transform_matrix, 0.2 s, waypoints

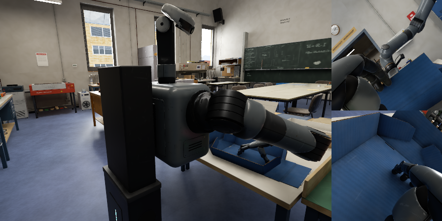R 591 -61 799, 0 2 -100, -8 100 2, 96, tips 17 -37 106, 32 130 106, 6 131 107, -20 130 104. L 567 220 899, 5 -71 -70, -4 70 -71, 54, tips 17 -9 124, 26 -79 125, 6 -80 124, -16 -81 121. Base. Camera -327 -503 1292, 58 79 -22, 80 -59 -2
right matrix: -0.997 -0.077 -0.003 0.591 -0.077 0.997 0.016 -0.061 0.002 0.016 -1.000 0.799; gripper: 0.096; thumb: 0.017 -0.037 0.106; index: 0.032 0.130 0.106; middle: 0.006 0.131 0.107; ring: -0.020 0.130 0.104
left matrix: -0.998 -0.038 0.047 0.567 -0.060 0.703 -0.708 0.220 -0.006 -0.710 -0.704 0.899; gripper: 0.054; thumb: 0.017 -0.009 0.124; index: 0.026 -0.079 0.125; middle: 0.006 -0.080 0.124; ring: -0.016 -0.081 0.121
base: 0.000 0.000 0.000

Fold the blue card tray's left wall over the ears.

right matrix: -0.997 -0.077 -0.012 0.590 -0.077 0.997 0.006 -0.062 0.011 0.007 -1.000 0.790; thumb: 0.017 -0.029 0.112; index: 0.032 0.129 0.106; middle: 0.006 0.124 0.112; ring: -0.021 0.131 0.104
left matrix: -0.998 -0.042 0.042 0.569 -0.060 0.707 -0.705 0.222 0.000 -0.706 -0.708 0.894; gripper: 0.051; thumb: 0.017 -0.012 0.124; index: 0.027 -0.081 0.125; middle: 0.006 -0.082 0.124; ring: -0.016 -0.082 0.121
